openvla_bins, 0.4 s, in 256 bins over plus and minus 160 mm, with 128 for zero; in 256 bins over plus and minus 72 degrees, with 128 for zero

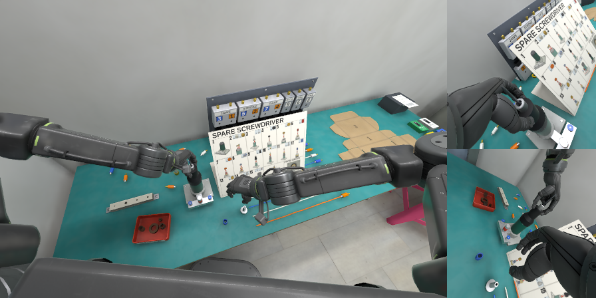R 49 161 552, 0 61 79, -83 -44 34, 31, tips 13 18 105, 20 61 105, 5 61 105, -8 34 56, -18 33 50. L -114 72 588, 21 66 72, -15 75 -64, 31, tips 14 -17 104, 20 -62 105, 5 -61 105, -8 -34 53, -18 -33 48. Base. Head 4 52. Camera 700, 0 -61 -79

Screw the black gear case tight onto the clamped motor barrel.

128 128 128 128 128 128 97 128 128 128 128 128 128 128 128 128 128 128 128 128 128 128 129 126 128 128 160 168 52 127 128 128 128 129 128 128 129 128 128 128 126 128 128 126 128 128 128 128 128
